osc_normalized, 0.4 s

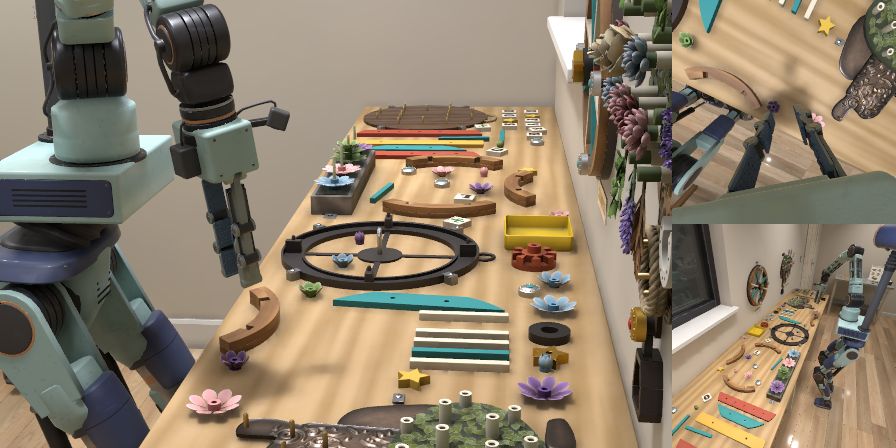R 339 -352 953, 11 10 -99, 67 -75 0, 37. Base. Camera 650 -1541 1368, -15 95 -29, 99 15 -3

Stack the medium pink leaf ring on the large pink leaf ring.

[-0.088, -0.435, -0.373, -0.147, 0.147, 0.256, -0.04, 0.000, 0.000, 0.000]
